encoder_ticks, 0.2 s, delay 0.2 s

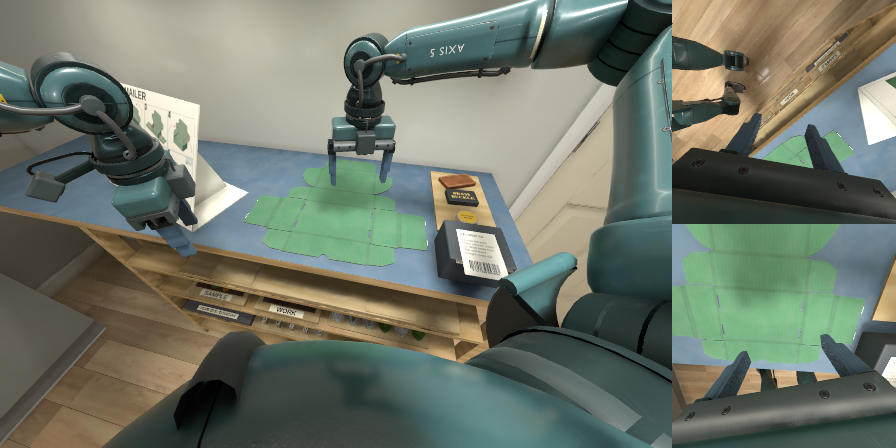R joints 127 42 -125 99 -65 78 62, 470 -229 151, 0 0 -100, -29 -96 0, 98. L joints 123 30 -115 106 -65 76 -24, 426 107 153, 2 -1 -100, 100 -1 2, 61. Torso joints 406. Base. Head -22 46. Camera 104 -30 430, 65 -26 -72, -37 -93 0
3489,2531,622,3170,1311,2941,2755,98,3446,2394,744,3252,1304,2915,1776,61,406,0,0,2048,1800,2570

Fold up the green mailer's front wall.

3349,2510,629,3092,1238,2870,2734,98,3427,2374,757,3419,1094,2718,1860,61,406,0,0,2048,1802,2569
